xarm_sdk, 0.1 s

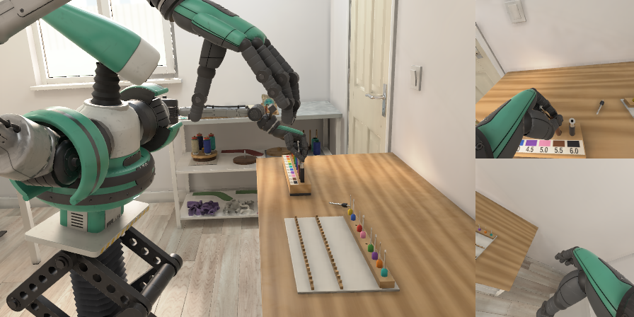R 483 -388 434, 0 0 -100, 100 0 0, 96, tips 15 -12 123, 21 106 124, 4 106 125, -13 107 122, -28 104 102. L 468 494 111, 30 -39 -87, -85 -53 -6, 0, tips 23 -47 120, 17 -50 123, 7 -45 63, -10 -43 56, -22 -41 51. Base. Camera 603 -879 522, -24 93 -28, 97 24 -5
right.set_servo_cartesian([482.7, -387.6, 434.0, -180.0, 0.0, 90.1])
right.set_gripper_position(850)
right.move_thumb(15.0, -12.0, 123.1)
right.move_index(21.1, 105.6, 124.2)
right.move_middle(3.9, 106.3, 125.3)
right.move_ring(-12.5, 106.7, 121.6)
right.move_little(-28.2, 104.4, 102.2)
left.set_servo_cartesian([467.6, 494.2, 111.5, -176.3, -29.3, -60.0])
left.set_gripper_position(0)
left.move_thumb(23.4, -46.8, 120.3)
left.move_index(17.1, -50.3, 123.1)
left.move_middle(6.6, -44.9, 62.9)
left.move_ring(-10.3, -42.8, 56.0)
left.move_little(-21.8, -41.4, 50.7)
base.move(0.0, 0.0, 0.0)

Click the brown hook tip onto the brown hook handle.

right.set_servo_cartesian([482.0, -387.4, 434.4, -180.0, 0.0, 90.1])
left.set_servo_cartesian([465.9, 496.7, 114.4, -176.4, -29.2, -59.9])
left.move_thumb(19.5, -69.8, 107.2)
left.move_index(22.8, -23.8, 106.6)
left.move_middle(6.6, -45.0, 63.2)
left.move_ring(-10.4, -43.0, 56.2)
left.move_little(-21.3, -41.4, 50.6)
base.move(-0.1, -0.1, 0.0)
